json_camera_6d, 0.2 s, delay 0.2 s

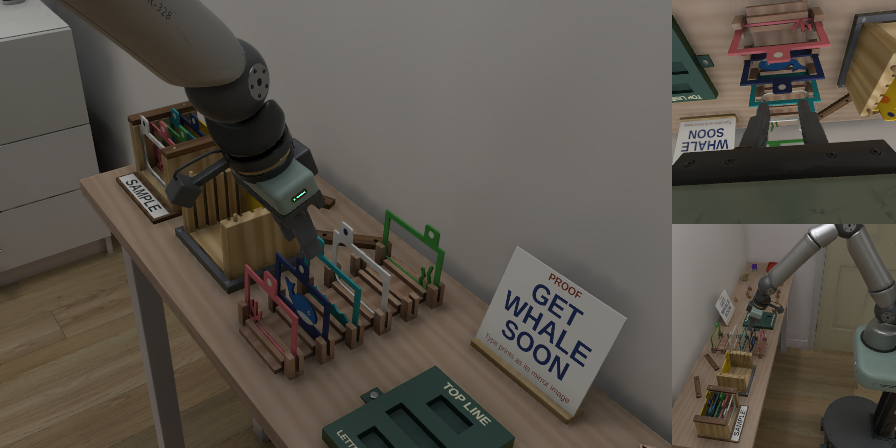R -40 16 797, 27 66 71, -58 -48 66, 32. Camera 612, 2 -82 -57
{"arm": {"position": [-0.040, 0.016, 0.797], "rotation": [-0.769, 0.586, -0.255, -0.582, -0.475, 0.660], "gripper": 0.032}}

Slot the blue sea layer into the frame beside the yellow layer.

{"arm": {"position": [-0.040, 0.020, 0.799], "rotation": [-0.770, 0.585, -0.255, -0.580, -0.474, 0.662], "gripper": 0.032}}
